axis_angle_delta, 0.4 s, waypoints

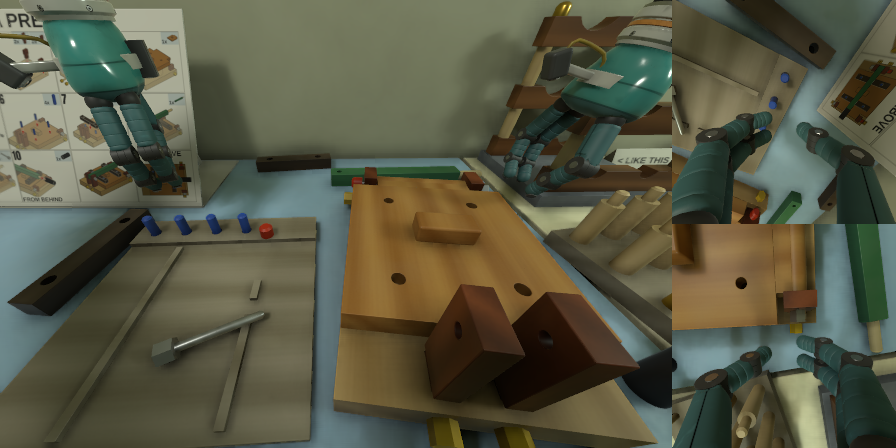R 479 -272 89, 3 26 -97, 99 -11 0, 27, tips 0 -22 146, 12 22 147, -12 22 146. L 466 226 106, 0 -3 -100, 91 42 -1, 27, tips 0 23 146, 12 -21 146, -12 -21 147. Base. Head 0 40. Camera 193 0 242, 77 0 -64, 0 -100 0

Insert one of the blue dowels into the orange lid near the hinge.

right position: 0.0 0.0 0.0; rotation: -0.97 0.23 -0.08 0.1; gripper: 2.8; thumb: 0.0 0.0 0.0; index: 0.0 0.0 0.0; middle: 0.0 0.0 0.0
left position: -1.6 3.9 -2.7; rotation: 0.44 0.07 0.89 4.1; gripper: 2.6; thumb: 0.0 0.0 0.0; index: 0.0 0.0 0.0; middle: 0.0 0.0 0.0
head: 0.1 0.0
